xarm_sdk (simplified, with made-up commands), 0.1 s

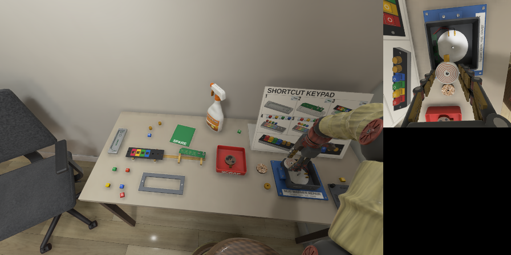R 564 -189 113, 1 1 -100, -100 -9 -2, 59. Base. Camera 53 206 878, 62 14 -77, 22 -98 0
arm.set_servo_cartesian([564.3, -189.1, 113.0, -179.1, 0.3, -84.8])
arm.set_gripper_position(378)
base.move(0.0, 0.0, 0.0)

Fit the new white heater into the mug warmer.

arm.set_servo_cartesian([553.9, -238.8, 105.6, -179.7, -0.1, -84.3])
arm.set_gripper_position(341)
base.move(0.0, 0.1, 0.0)
